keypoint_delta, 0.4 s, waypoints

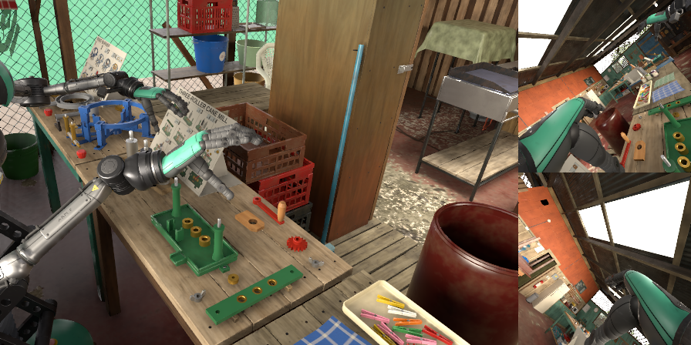R -3 373 674, 93 35 -8, 36 -91 22, 96, tips 15 -12 123, 21 106 124, 4 106 125, -13 107 122, -28 104 102. L -238 521 1201, 57 78 -25, -72 62 32, 96, tips 15 12 123, 21 -106 124, 4 -106 125, -13 -107 122, -28 -104 102. Base. Camera 840, 4 49 87, 100 -8 0

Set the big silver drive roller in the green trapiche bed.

R461532532390567537480624489t500500500i500500500m500500500r500500500l500500500 L500500500
